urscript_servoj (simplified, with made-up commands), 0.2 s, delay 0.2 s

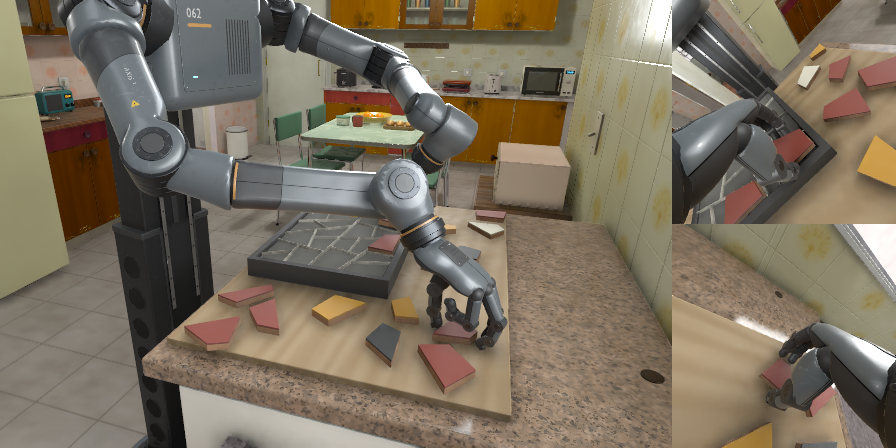R joints 37 23 -42 69 13 -58 51, 703 -152 28, 2 -1 -100, 100 -9 2, 56, tips 17 11 123, 27 83 125, 6 83 125, -13 40 67. L joints 58 41 -68 87 102 -101 -121, 474 129 66, 0 0 -100, 100 3 0, 44, tips 17 -16 123, 26 -74 124, 6 -79 125, -14 -43 56. Torso joints 882. Base. Camera 846 -752 414, -47 80 -36, 86 51 2
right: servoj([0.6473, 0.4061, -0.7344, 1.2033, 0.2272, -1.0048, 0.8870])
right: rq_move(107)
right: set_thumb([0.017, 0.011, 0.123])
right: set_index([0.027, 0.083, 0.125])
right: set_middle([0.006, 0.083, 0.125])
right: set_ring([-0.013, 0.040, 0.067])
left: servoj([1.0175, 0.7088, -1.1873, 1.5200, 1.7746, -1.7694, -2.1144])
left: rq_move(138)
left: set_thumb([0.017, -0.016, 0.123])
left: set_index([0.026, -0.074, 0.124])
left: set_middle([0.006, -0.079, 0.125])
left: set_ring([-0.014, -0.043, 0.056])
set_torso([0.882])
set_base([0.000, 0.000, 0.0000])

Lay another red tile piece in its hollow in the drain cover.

right: servoj([0.6479, 0.4069, -0.7335, 1.2059, 0.2279, -1.0071, 0.8863])
right: rq_move(133)
right: set_thumb([0.017, 0.016, 0.123])
right: set_index([0.027, 0.078, 0.125])
right: set_middle([0.006, 0.078, 0.125])
left: servoj([1.0191, 0.7092, -1.1948, 1.5183, 1.7746, -1.7622, -2.1175])
left: rq_move(174)
left: set_thumb([0.017, -0.017, 0.123])
left: set_middle([0.006, -0.078, 0.125])
left: set_ring([-0.013, -0.043, 0.056])
set_torso([0.881])
set_base([0.000, 0.000, 0.0003])
